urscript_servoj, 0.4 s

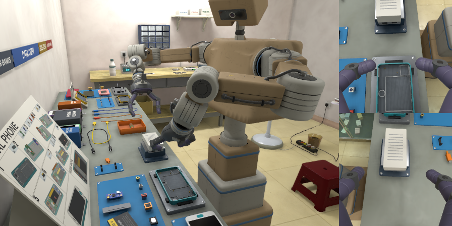R joints 85 25 -74 91 -63 13 158, 427 -12 145, -1 69 -72, 100 1 0, 91, tips 0 -54 146, 0 53 146. L joints 83 57 -76 91 -72 30 129, 412 253 110, 0 -67 -74, -100 0 0, 53, tips 0 35 135, 0 -35 135. Torso joints 478. Base. Camera 629 909 460, -30 -90 -32, -95 31 0
servoj([1.4844, 0.4441, -1.2933, 1.5870, -1.1027, 0.2221, 2.7495]) # right
rq_move(72) # right
set_thumb([0.000, -0.054, 0.146]) # right
set_index([0.000, 0.053, 0.146]) # right
servoj([1.4429, 1.0035, -1.3237, 1.5842, -1.2535, 0.5210, 2.2479]) # left
rq_move(147) # left
set_thumb([0.000, 0.035, 0.135]) # left
set_index([0.000, -0.035, 0.135]) # left
set_torso([0.478])
set_base([0.000, 0.000, 0.0000])

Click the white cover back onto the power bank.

halt
